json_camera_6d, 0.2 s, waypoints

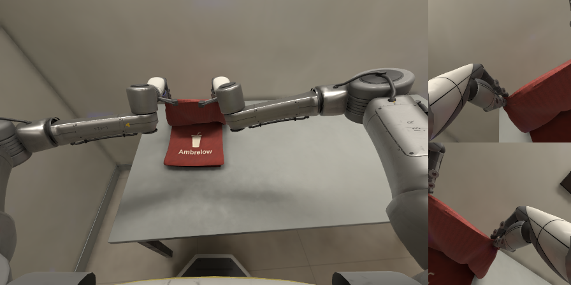R 10 -195 695, -6 21 98, -9 -97 21, 0, tips 17 43 135, 30 54 136, 8 56 137, -11 51 131. L -205 -192 692, -3 21 98, 5 98 -21, 0, tips 17 -39 135, 28 -52 135, 5 -55 137, -11 -52 132. Base. Head 0 49. Camera 1443, 0 -66 -75
{"right": {"position": [0.010, -0.195, 0.695], "rotation": [-0.994, 0.080, -0.074, -0.094, -0.974, 0.207], "gripper": 0.000, "thumb": [0.017, 0.043, 0.135], "index": [0.030, 0.054, 0.136], "middle": [0.008, 0.056, 0.137], "ring": [-0.011, 0.051, 0.131]}, "left": {"position": [-0.205, -0.192, 0.692], "rotation": [0.998, -0.045, 0.041, 0.052, 0.976, -0.210], "gripper": 0.000, "thumb": [0.017, -0.039, 0.135], "index": [0.028, -0.052, 0.135], "middle": [0.005, -0.055, 0.137], "ring": [-0.011, -0.052, 0.132]}, "base": [0.000, 0.000, 0.000], "head": [-0.001, 0.849]}

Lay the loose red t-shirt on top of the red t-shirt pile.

{"right": {"position": [0.010, -0.176, 0.695], "rotation": [-0.994, 0.082, -0.074, -0.096, -0.973, 0.210], "gripper": 0.000, "thumb": [0.021, 0.073, 0.122], "index": [0.021, 0.038, 0.128], "middle": [0.006, 0.045, 0.131], "ring": [-0.011, 0.051, 0.131]}, "left": {"position": [-0.205, -0.173, 0.693], "rotation": [0.998, -0.044, 0.041, 0.052, 0.976, -0.213], "gripper": 0.000, "thumb": [0.020, -0.069, 0.123], "index": [0.021, -0.039, 0.129], "middle": [0.006, -0.044, 0.131], "ring": [-0.011, -0.052, 0.132]}, "base": [0.000, 0.000, 0.001], "head": [0.000, 0.849]}
